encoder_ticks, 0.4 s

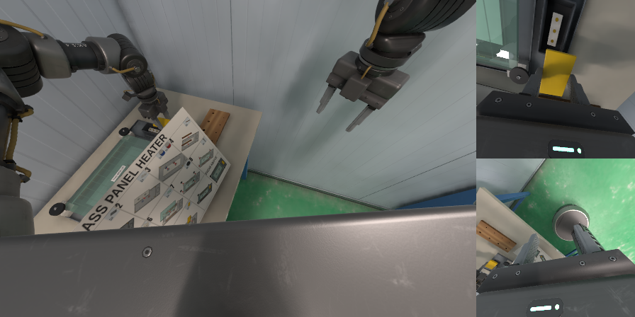R joints 141 40 -114 135 -70 34 54, 376 -257 1173, 0 0 -100, -78 -63 0, 70. L joints 100 25 -126 74 -62 17 30, 618 288 928, 0 -1 -100, 94 -35 0, 49. Torso joints 775. Base. Camera 116 -4 1454, 49 -3 -87, -6 -100 0
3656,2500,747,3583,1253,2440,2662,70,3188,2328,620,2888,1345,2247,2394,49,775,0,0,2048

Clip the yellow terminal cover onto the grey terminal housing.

3657,2501,747,3583,1252,2441,2660,70,3176,2378,617,2857,1336,2245,2296,39,774,0,0,2048
